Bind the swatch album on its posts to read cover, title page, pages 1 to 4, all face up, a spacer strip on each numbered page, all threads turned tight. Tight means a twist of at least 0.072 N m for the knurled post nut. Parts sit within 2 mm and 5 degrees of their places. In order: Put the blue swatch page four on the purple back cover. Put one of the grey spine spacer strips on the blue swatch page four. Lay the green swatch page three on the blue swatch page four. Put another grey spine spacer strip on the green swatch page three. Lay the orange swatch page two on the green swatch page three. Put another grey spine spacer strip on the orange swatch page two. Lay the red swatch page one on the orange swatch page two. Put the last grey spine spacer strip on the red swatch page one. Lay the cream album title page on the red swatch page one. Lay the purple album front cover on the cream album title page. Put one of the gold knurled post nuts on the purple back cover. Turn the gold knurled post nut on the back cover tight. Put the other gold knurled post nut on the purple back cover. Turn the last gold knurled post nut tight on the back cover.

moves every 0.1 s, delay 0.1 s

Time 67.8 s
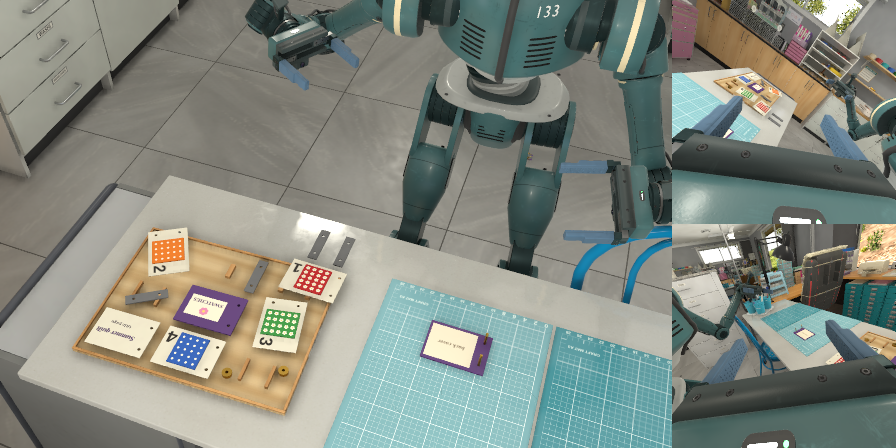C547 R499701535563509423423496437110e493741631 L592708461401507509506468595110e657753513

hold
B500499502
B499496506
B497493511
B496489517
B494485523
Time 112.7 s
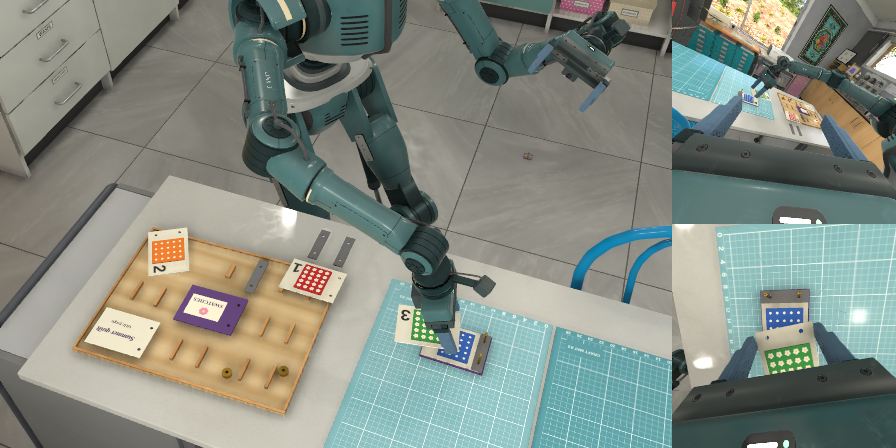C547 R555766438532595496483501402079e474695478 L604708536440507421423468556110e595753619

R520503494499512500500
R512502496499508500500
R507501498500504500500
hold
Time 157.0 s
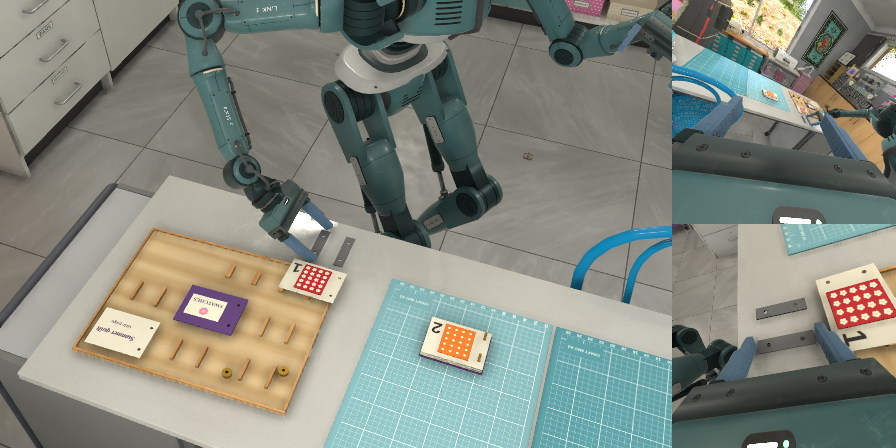C547 R495778498572565474466500406080e435691563 L652708554440507420423468556110e643753637

hold
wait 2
R500494500
R501486500
R503474498
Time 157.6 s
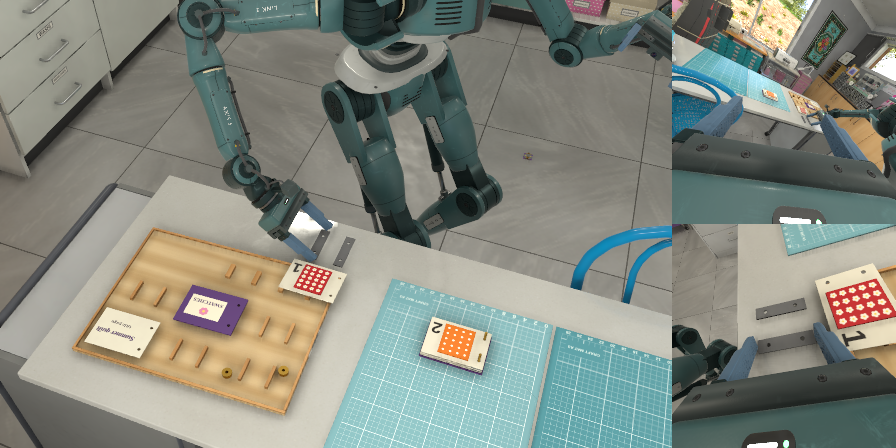C547 R495777498572565474466500406079e435690564 L652708554440507420423468556110e643753637

R508467493
R521474482
R534486471
R540496465
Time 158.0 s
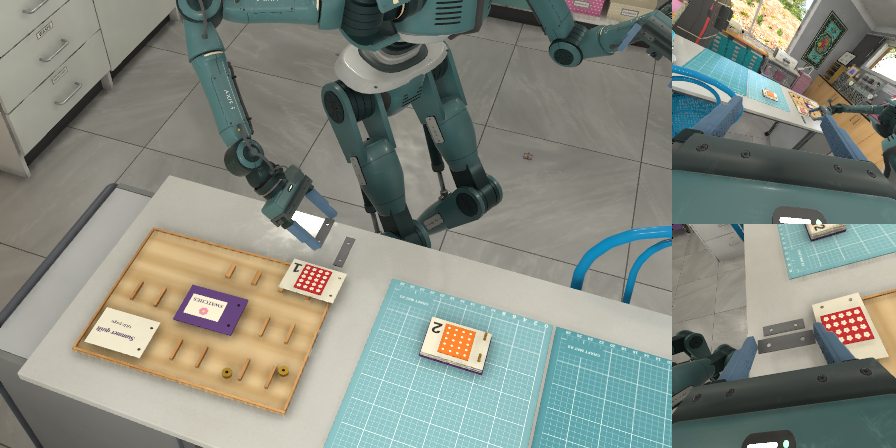C547 R499766495572565474466500406079e435683562 L652708555440507420423469556110e643753637

R541499464
R541499463
R540499464
R541499464
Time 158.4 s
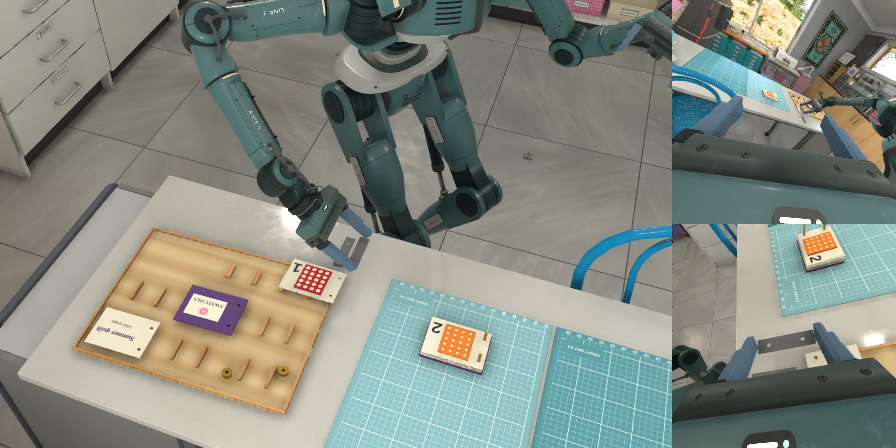C547 R516765480572565475466500406079e441684543 L652708554440507420423468556110e643753637

R541500464
R541500464
R541499464
R541499465
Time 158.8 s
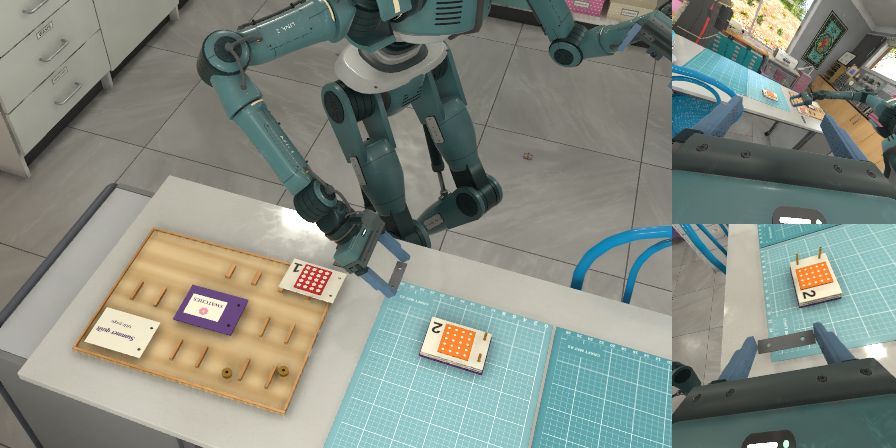C547 R534765465572565475467500406079e451689525 L652708554440507420423468556110e643753637

R541499465
R541500464
R541500464500500500500e540511471
R541501464e543510473
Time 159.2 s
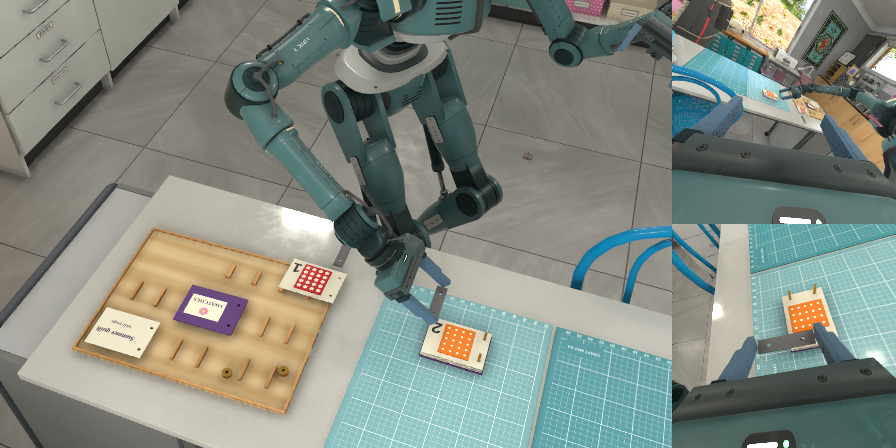C547 R552764450572564475467500406079e465696512 L652708554440507420423468556110e643753637

R538502466e544510477
R531504473
R524504479
R515504487
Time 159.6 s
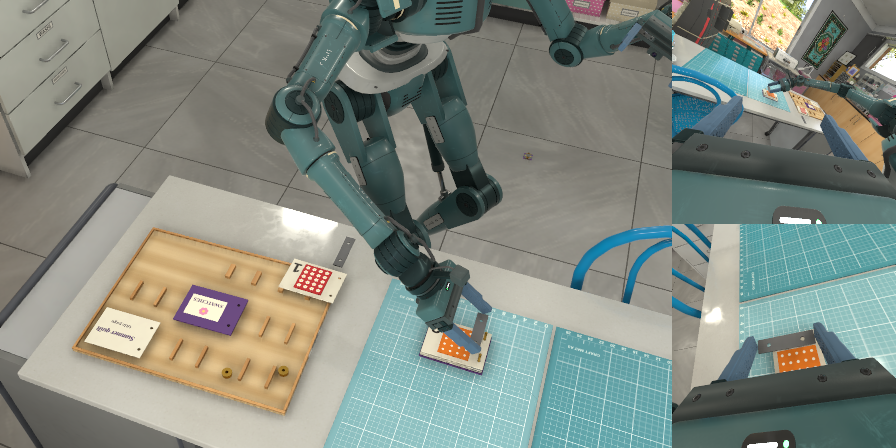C547 R568765436572565475467501406079e483700502 L652708554440507420423469556110e643752637

R507502493
hold
hold
hold
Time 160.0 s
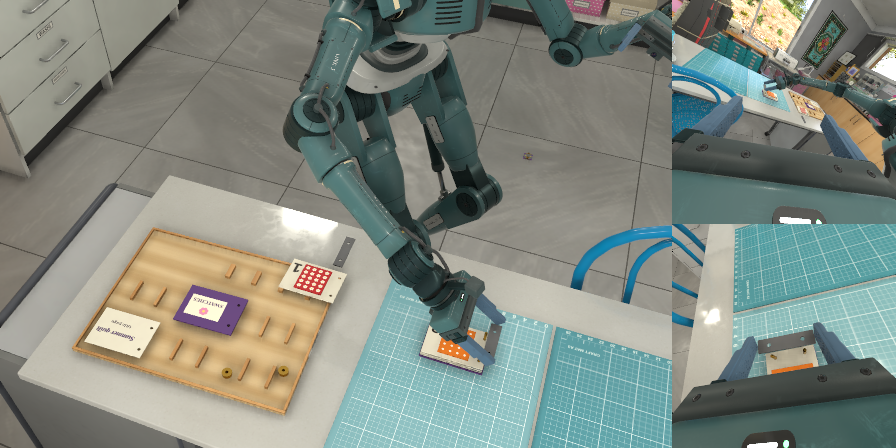C547 R572766432572565475467500406079e489702501 L652708554440507420423468556110e643753638

hold
R500500500
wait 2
R496501502
R492502503500499501500
R491501503
R494501502500500501500
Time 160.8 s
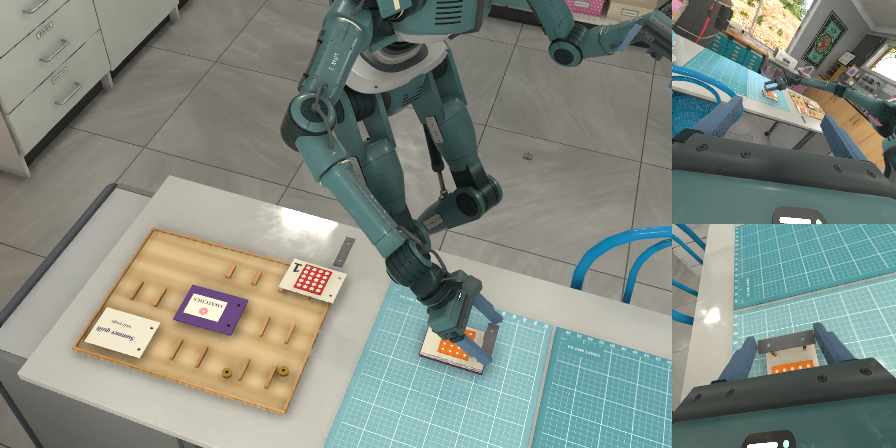C547 R571767433572565475467500406079e487702501 L652708554440507420423468556110e643753638

R498503501
R500505500
R500506500
R500506500
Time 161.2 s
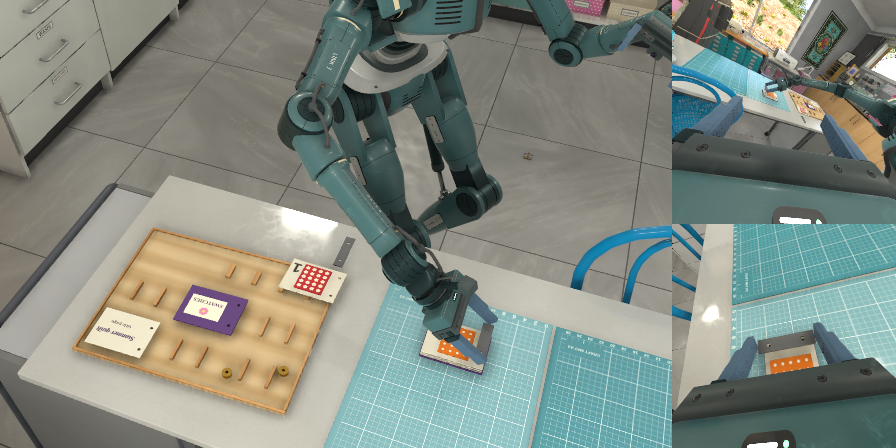C547 R569768434571566475467500406079e486702501 L652708554440507420423468556110e643753638

R500506500
R500505500
hold
hold
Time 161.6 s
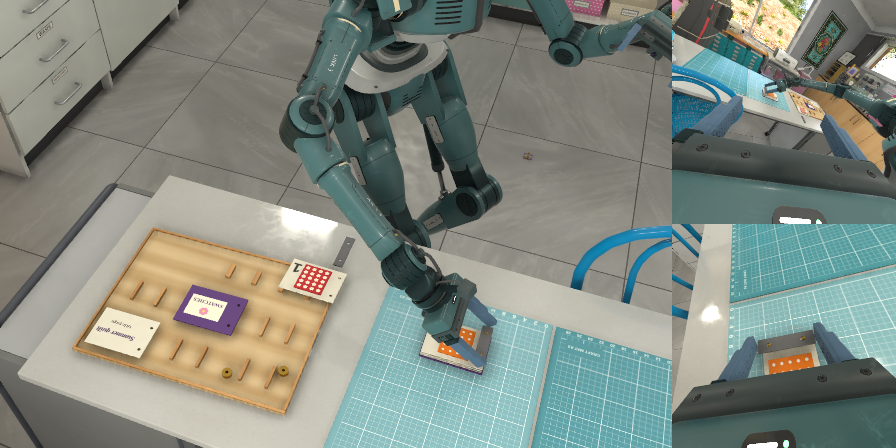C547 R569770434572565475467500406079e487704502 L652708554440507420423468556110e643753638

R499502499
R499501499
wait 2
R499503500
R499504500
R499505500
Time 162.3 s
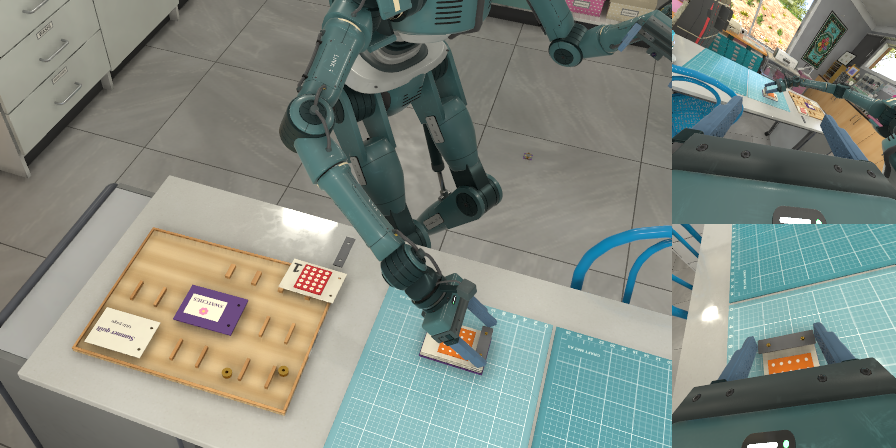C547 R569770433572565475467499406079e487704501 L652708555440507420423468556110e643753638

hold
hold
R499503500
R499501500
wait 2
